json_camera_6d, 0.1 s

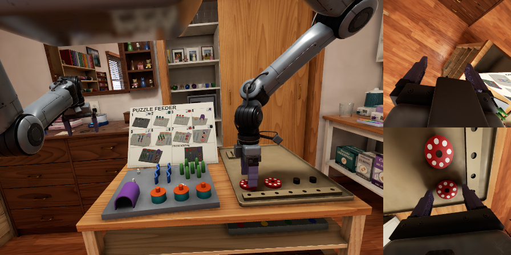R 194 167 627, 7 97 23, 0 23 -97, 70. L -484 14 829, -3 87 49, 92 -16 35, 94. Base. Camera 361, -8 -97 -23
{"right": {"position": [0.194, 0.167, 0.627], "rotation": [0.997, -0.071, -0.021, -0.004, 0.228, -0.974], "gripper": 0.070}, "left": {"position": [-0.484, 0.014, 0.829], "rotation": [-0.384, -0.464, 0.798, 0.923, -0.161, 0.350], "gripper": 0.094}, "base": [0.000, 0.000, 0.000]}

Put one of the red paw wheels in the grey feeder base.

{"right": {"position": [0.193, 0.173, 0.629], "rotation": [0.997, -0.071, -0.020, -0.004, 0.228, -0.974], "gripper": 0.070}, "left": {"position": [-0.484, 0.014, 0.829], "rotation": [-0.384, -0.464, 0.798, 0.923, -0.161, 0.350], "gripper": 0.094}, "base": [0.000, 0.000, 0.000]}
